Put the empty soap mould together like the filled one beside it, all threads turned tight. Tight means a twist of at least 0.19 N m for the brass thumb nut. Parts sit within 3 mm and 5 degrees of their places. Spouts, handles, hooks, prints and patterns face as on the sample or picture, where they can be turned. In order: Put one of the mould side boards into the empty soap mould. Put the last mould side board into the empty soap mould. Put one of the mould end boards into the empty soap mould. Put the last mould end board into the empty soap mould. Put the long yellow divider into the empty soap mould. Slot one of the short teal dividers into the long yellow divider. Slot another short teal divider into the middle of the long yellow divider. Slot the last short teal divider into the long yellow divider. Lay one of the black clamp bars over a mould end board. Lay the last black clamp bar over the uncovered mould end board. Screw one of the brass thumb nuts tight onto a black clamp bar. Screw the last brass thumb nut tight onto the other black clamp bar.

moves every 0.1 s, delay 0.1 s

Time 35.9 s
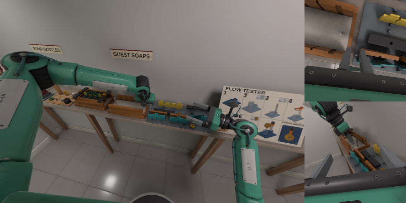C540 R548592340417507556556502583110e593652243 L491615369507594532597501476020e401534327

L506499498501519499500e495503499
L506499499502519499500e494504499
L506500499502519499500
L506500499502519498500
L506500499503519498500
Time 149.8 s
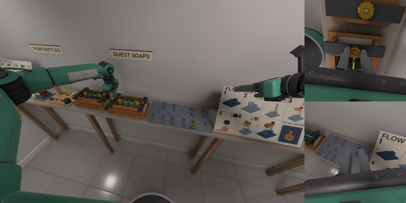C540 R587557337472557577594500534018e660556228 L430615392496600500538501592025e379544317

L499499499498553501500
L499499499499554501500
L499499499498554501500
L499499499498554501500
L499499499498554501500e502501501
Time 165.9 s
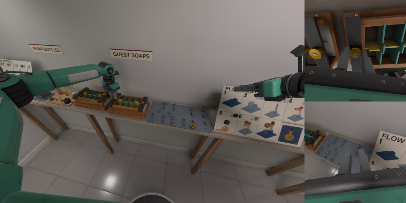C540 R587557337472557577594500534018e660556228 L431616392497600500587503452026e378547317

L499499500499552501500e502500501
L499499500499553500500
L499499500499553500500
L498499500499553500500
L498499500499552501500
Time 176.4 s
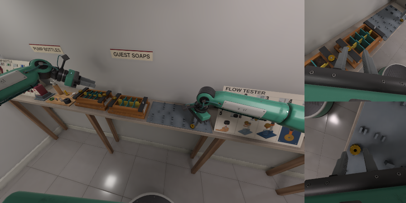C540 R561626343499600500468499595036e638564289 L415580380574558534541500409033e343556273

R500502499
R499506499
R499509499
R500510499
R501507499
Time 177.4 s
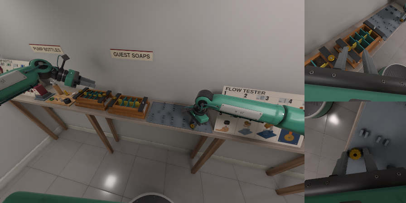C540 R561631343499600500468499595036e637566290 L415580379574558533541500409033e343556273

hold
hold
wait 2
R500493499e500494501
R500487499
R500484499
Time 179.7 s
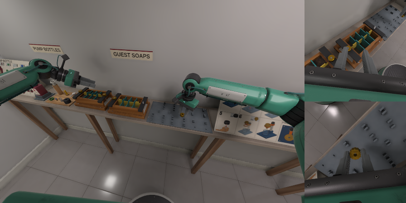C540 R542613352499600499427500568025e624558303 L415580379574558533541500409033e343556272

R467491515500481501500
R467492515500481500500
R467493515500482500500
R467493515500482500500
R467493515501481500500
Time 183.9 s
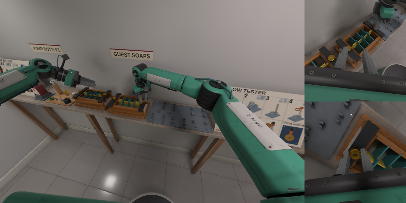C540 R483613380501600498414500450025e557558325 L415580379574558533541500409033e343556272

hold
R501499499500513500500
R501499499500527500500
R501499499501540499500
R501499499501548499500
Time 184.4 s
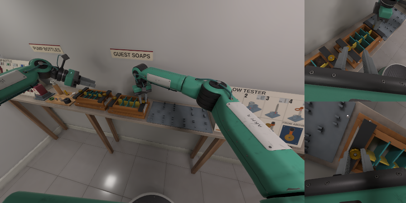C540 R483613380501600497406500467025e557558325 L415580379574558533541500409033e344556272

R501499499501552499500
R501499499501553498500
R501499499501553498500
R501499499501553498500
R501499499501552498500
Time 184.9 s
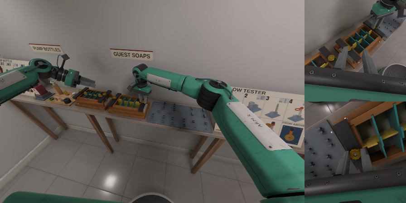C540 R483613380501600497417502556025e558558325 L415580379574558533541500409033e344556272

R501499499501553498500
R501499499501553499500
R501499499501553499500
R501499499501552499500
R501499499501552498500
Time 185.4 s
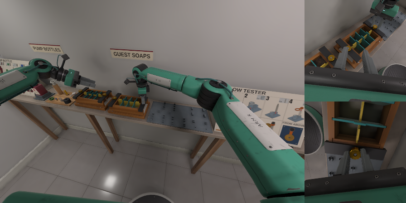C540 R483613380501600497500503600025e558557325 L415580379574558533541500409033e344556272

R501499499501553498500
R501499499501553499500
R501499499502552499500
R501499499502552498500
R501499499501552498500
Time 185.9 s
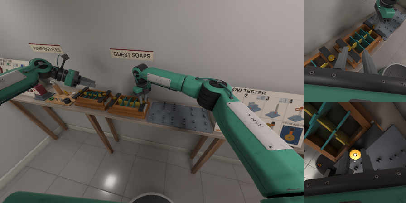C540 R483613380500600497583501556025e558557325 L415580379574558533541500409033e344556272

R501499499501552498500
R501499499501553498500
R501499499501553498500
R501499499501553498500
R501498499501553498500
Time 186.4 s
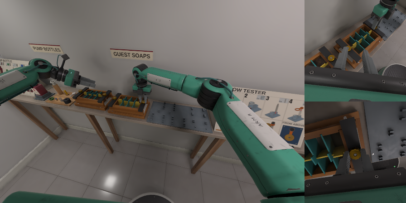C540 R483613380500600497593499464025e558557325 L415580379574558533541500409033e343556272

R501498499501552498500
R501498499501553498500
R501498499501553498500
R501498499501551499500
R501498499501544499500
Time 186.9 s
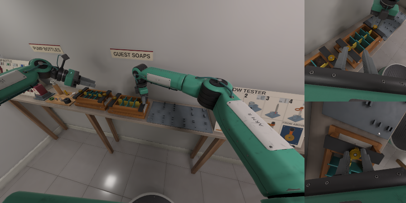C540 R483613380501600498522497403025e557556325 L415580379574558533541500409033e344556272

R501498499501534499500
R501498499501519500500
R501498499501507500500
hold
hold
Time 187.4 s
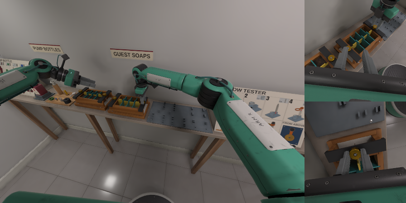C540 R483613380501600497472498404025e557555325 L415580379574558533541500409033e344556272

R501498499500500500510
R501498499500500500508
hold
hold
R501500499500499500500
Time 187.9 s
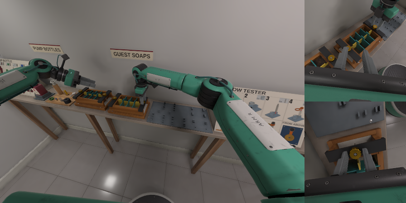C540 R483613380501600497472498404033e557555325 L415580379574558533541500409033e344556272

R501500499500492501500
R500500498500483501500
R501499498500468501500
R500499498499454501500
R501499499499448501500
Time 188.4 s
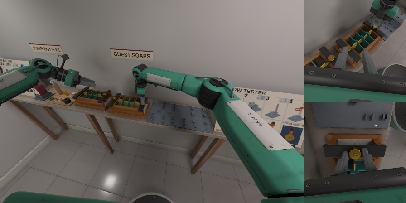C540 R483613380501600497507497400033e558556325 L415580379574558533541500409033e344556272

R501499499499447501500
R501499499500446501500
R501499498500447502500
R501499498499447502500
R501499499499447501500
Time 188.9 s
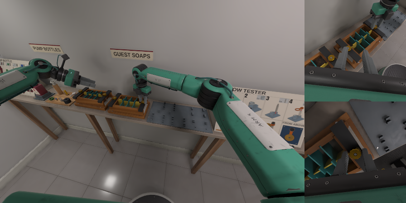C540 R483613380501600497587498450033e558556325 L415580379574558533541500409033e344556272

R500499499499447501500
R501499499500446501500
R501499499500446502500
R502498499499447502500
R501498499499447501500
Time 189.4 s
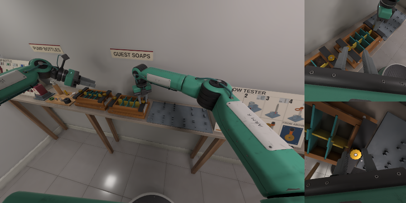C540 R483614380501600497589500545033e557557325 L415580379574558533541500409033e344556272

R501499499500447501500
R500499499500447501500
R501499499499447501500
R501499498499446501500
R501499498499446502500
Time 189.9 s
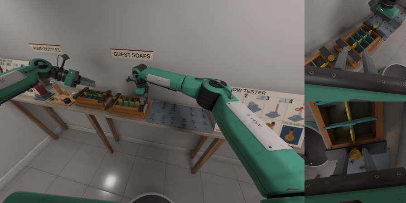C540 R483614380502600497512502599033e557557325 L415580379574558533541500409033e344556272

R501499499499447502500
R501499499499447501500
R501499499499447501500
R501498499499447501500
R501499499499446502500
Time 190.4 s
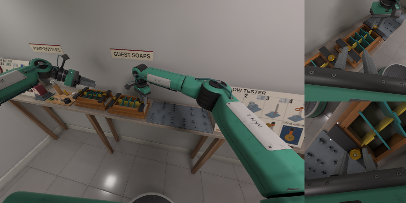C540 R483614380501600497424503565033e557558325 L415580379574558533541500409033e344556272

R501499499499447502500
R501499498500447501500
R501499498500448501500
R501499499499455501500
R501499499499465501500
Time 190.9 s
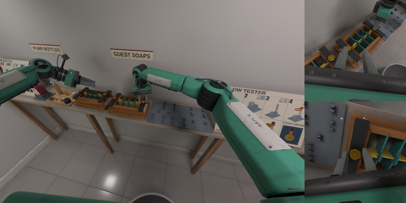C540 R483613380501600498403500475033e558558325 L415580379574558533541500409033e344556272

R500499499500480500500
R501499499
hold
R501499499500500500491
hold
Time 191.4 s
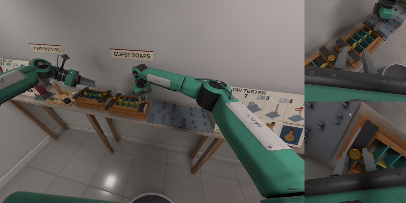C540 R483614380501600498412500452033e557558325 L415580379574558533541500409033e344556272

R501499498
hold
R501499498500503500500
R501499498500513500500
R501499498501526500500
R501499498501539500500
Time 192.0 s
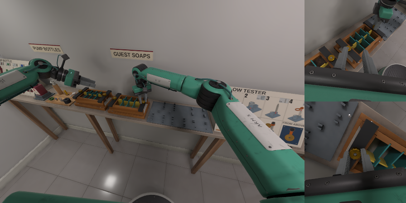C540 R483613380501600497409500459026e557558325 L415580379574558533541500409033e344556272

R501499498501548499500
R500499498500552499500
R500499498500553499500
R500499498501552499500
R500499498501552499500
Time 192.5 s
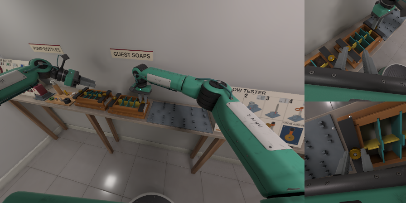C540 R483614380501600497409502542026e557558325 L415580379574558533541500409033e343556272

R500499498501552499500
R500499498501553499500
R500499498501552499500
R500499498500552499500
R500499499501552499500
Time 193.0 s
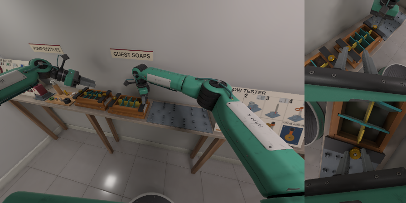C540 R483614380501600498482502598026e557557325 L415580379574558533541500409033e343556272

R500499499501553499500
R500499499501552499500
R500499499501552499500
R500499499501552499500
R500499499502553499500
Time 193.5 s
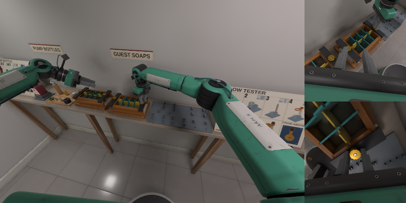C540 R483614380502600497571501571026e557557325 L415580379574558533541500409033e343556272

R500499499502553499500
R501499499501552499500
R501499499501552499500
R501498499501552499500
R500498499501552499500
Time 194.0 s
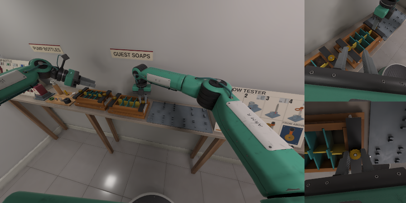C540 R483614380501600497598498481026e557556325 L415580379574558533541500409033e344556272

R500498499501552499500
R500498499501553499500
R500499499501553499500
R501499499501553499500
R501499499501551499500
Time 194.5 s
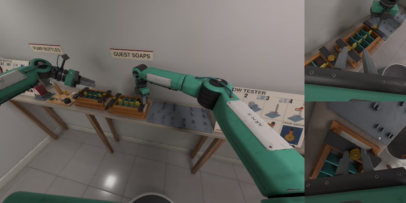C540 R483614380501600497540497409026e557556325 L415580379574558533541500409033e343556272

R501499499501542499500
R501499499501530499500
R500498499500516500500
R500498499500506500500
hold
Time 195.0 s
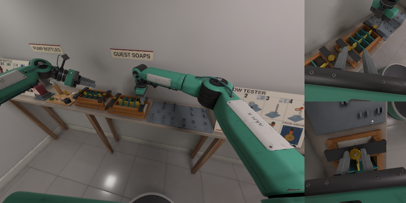C540 R483614380501600497476498403026e557555325 L415580379574558533541500409033e344556272

hold
R501499499500499500507
hold
hold
hold
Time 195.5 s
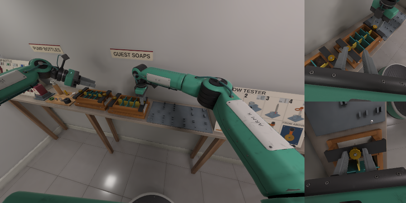C540 R483614380501600497475498403033e557555325 L415580379574558533541500409033e344556272

R501499498500499501500
R501498498500492501500
R501499499500483501500
R501499499500468501500
R501499499500455501500
